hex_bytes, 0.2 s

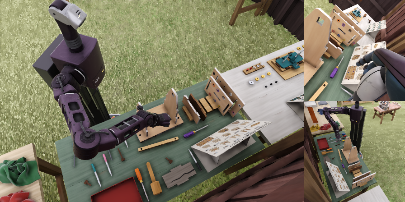R 63 934 401, 2 100 3, 92 -3 39, 60, tips 12 -10 103, 13 89 104, 5 37 62, -9 34 55, -18 33 50. Base. Camera 1300, 1 87 50, 100 -1 0

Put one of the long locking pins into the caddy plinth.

8AA6F68F47EF8AE83F3FD800800800800800800800800800800800800800800800800800800
